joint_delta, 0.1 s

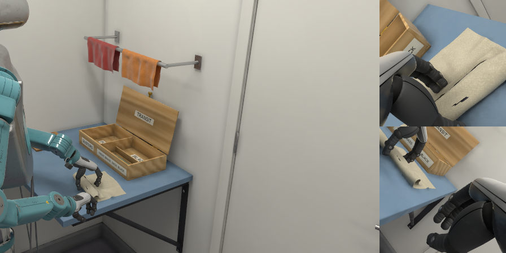R joints -22 43 -31 112 -30 -10 53, 296 -173 837, 35 22 -91, 77 49 41, 17, tips 15 31 124, 21 63 125, 4 63 125. L joints 10 13 -52 98 -19 -74 63, 372 63 816, 0 0 -100, -99 -11 0, 60, tips 15 -9 124, 21 -84 125, 4 -84 125. Torso joints 424. Base. Camera -52 -1382 1675, 49 80 -36, 87 -49 9

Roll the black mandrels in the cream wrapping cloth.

R500500500500500500500501t500499500i500501500m500500500 L497501499501498501501493t500496500i500505500m500505500 B500500500
